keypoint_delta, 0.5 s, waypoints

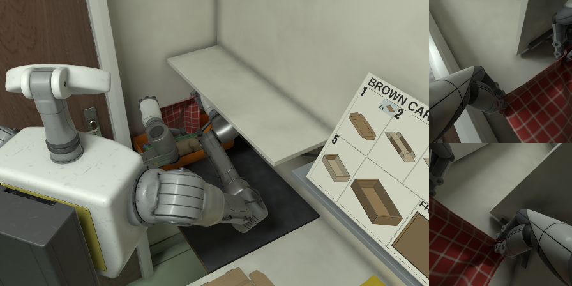R -79 875 1354, -40 39 83, -17 -92 35, 0, tips 17 41 135, 26 54 136, 6 52 136, -11 51 131. L -245 881 1260, -29 61 74, 22 79 -57, 0, tips 17 -42 135, 25 -53 135, 7 -53 136, -11 -51 132. Base. Camera 1108, 0 64 77, 100 1 0

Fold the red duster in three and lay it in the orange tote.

R504503494502510495502511496t502518494i497489495m499494497r500500500 L504504492503504496503504497t502484494i498509497m499506497r500500500 B500500500
